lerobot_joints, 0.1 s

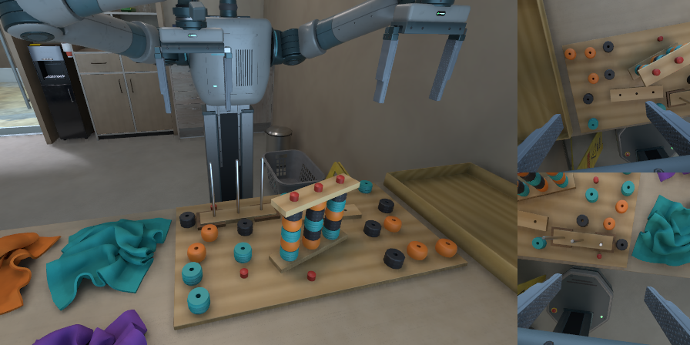R joints 104 34 -81 115 -72 100 -97, 501 -130 315, 0 0 -100, 0 -100 0, 128. L joints 118 41 -104 81 -70 97 -141, 653 312 360, 1 0 -100, 0 -100 0, 128. Torso joints 693. Base. Camera 1166 -130 495, -85 19 -48, 21 98 2
{"right_j1.pos": 104.3, "right_j2.pos": 34.4, "right_j3.pos": -81.4, "right_j4.pos": 114.6, "right_j5.pos": -72.3, "right_j6.pos": 100.0, "right_j7.pos": -97.4, "right_grip.pos": 100, "left_j1.pos": 118.1, "left_j2.pos": 41.0, "left_j3.pos": -104.5, "left_j4.pos": 81.4, "left_j5.pos": -70.0, "left_j6.pos": 97.3, "left_j7.pos": -140.9, "left_grip.pos": 100, "t1.pos": 692.5, "forward.pos": 0.0, "left.pos": 0.0, "turn_left.pos": 0.0}

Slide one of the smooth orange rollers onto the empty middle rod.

{"right_j1.pos": 104.2, "right_j2.pos": 34.4, "right_j3.pos": -81.4, "right_j4.pos": 114.5, "right_j5.pos": -72.2, "right_j6.pos": 100.0, "right_j7.pos": -97.4, "right_grip.pos": 100, "left_j1.pos": 118.1, "left_j2.pos": 40.8, "left_j3.pos": -104.5, "left_j4.pos": 81.4, "left_j5.pos": -69.9, "left_j6.pos": 97.4, "left_j7.pos": -140.8, "left_grip.pos": 100, "t1.pos": 692.4, "forward.pos": 34.8, "left.pos": 1.7, "turn_left.pos": -2.9}
